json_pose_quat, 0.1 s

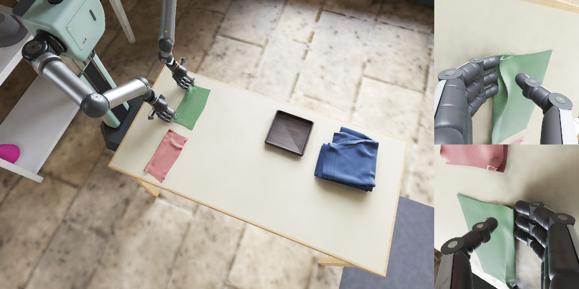R 537 -120 31, 48 0 -87, -87 1 -48, 24, tips 0 -22 145, 23 20 147, 0 20 147, -23 18 146. L 551 114 32, 49 0 -87, 87 0 49, 24, tips 0 21 145, 23 -20 146, 0 -20 146, -23 -18 146. Base. Camera 1089 -707 1443, -16 34 -93, 93 36 -3
{"right": {"position": [0.537, -0.120, 0.031], "rotation": [0.176, -0.682, 0.687, -0.178], "gripper": 0.024, "thumb": [0.000, -0.022, 0.145], "index": [0.023, 0.020, 0.147], "middle": [0.000, 0.020, 0.147], "ring": [-0.023, 0.018, 0.146]}, "left": {"position": [0.551, 0.114, 0.032], "rotation": [0.179, 0.685, 0.684, 0.177], "gripper": 0.024, "thumb": [0.000, 0.021, 0.145], "index": [0.023, -0.020, 0.146], "middle": [0.000, -0.020, 0.146], "ring": [-0.023, -0.018, 0.146]}, "base": [0.000, 0.000, 0.000]}

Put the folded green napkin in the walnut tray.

{"right": {"position": [0.532, -0.120, 0.031], "rotation": [0.158, -0.686, 0.692, -0.159], "gripper": 0.027, "thumb": [0.000, -0.023, 0.145], "index": [0.023, 0.021, 0.147], "middle": [0.000, 0.021, 0.147], "ring": [-0.023, 0.020, 0.146]}, "left": {"position": [0.545, 0.114, 0.032], "rotation": [0.160, 0.690, 0.688, 0.158], "gripper": 0.026, "thumb": [0.000, 0.023, 0.145], "index": [0.023, -0.021, 0.146], "middle": [0.000, -0.021, 0.146], "ring": [-0.023, -0.021, 0.147]}}
